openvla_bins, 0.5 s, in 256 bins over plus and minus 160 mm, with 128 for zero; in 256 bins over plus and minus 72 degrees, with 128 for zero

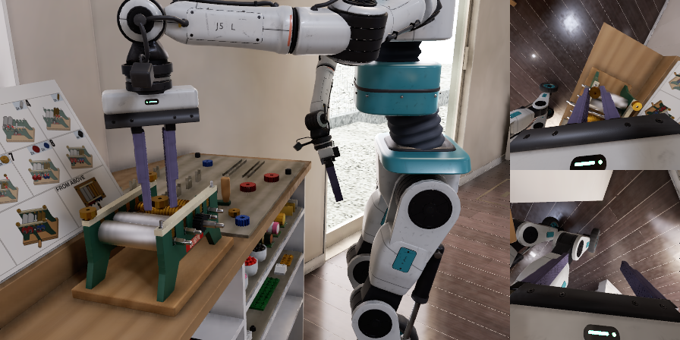R 281 81 1607, 29 95 10, 10 -14 99, 128. L -144 44 712, 3 95 30, -96 11 -26, 26. Base. Camera 1175, -2 -95 -30

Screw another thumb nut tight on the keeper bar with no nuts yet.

128 128 128 128 128 128 255 127 128 126 128 127 128 1 128 128 128
